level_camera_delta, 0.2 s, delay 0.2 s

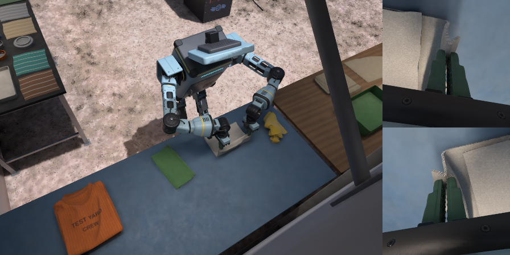R 278 1420 811, 8 99 -15, -47 17 87, 5. L 471 1419 923, 9 98 -15, 47 -17 -86, 4. Base. Camera 2323, 5 83 56, 100 -6 0

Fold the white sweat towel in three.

R478503542482500492502 L478503542482500491498 B500500500
